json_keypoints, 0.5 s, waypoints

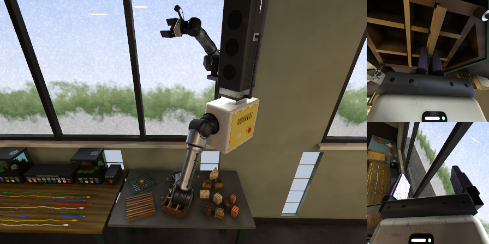R 400 175 1212, 90 44 -1, 36 -72 59, 94. L 211 256 95, 0 0 -100, 47 -88 0, 7. Base. Camera -566 891 1189, 67 -59 -44, -66 -75 0
{"right": {"points": [292.0, 122.1, 1213.3, 378.8, 216.2, 1177.9, 420.3, 134.3, 1245.5]}, "left": {"points": [210.7, 256.0, 214.5, 217.6, 243.9, 94.5, 204.8, 268.0, 94.5]}, "base": [0.0, 0.0, 0.000]}

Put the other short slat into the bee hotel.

{"left": {"points": [210.4, 256.1, 194.0, 215.7, 247.2, 74.0, 206.2, 265.1, 74.0]}, "base": [0.2, 0.1, -0.001]}
